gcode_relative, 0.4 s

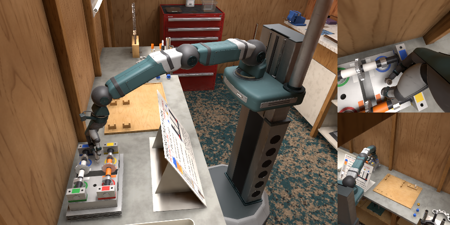R 792 145 134, -4 58 -81, 45 -71 -54, 14, tips 16 24 125, 16 62 125, 7 45 62. Base. Camera 736 914 846, -25 -78 -58, -96 29 2

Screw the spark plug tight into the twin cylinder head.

G91 G1 X1.4 Y2.9 Z0.6 A-16.0 B-2.7 C47.3 S13.2
M100 (thumb) -0.1 1.9 -0.5
M100 (index) -0.2 2.0 -0.5
M100 (middle) 0.0 -0.6 3.0
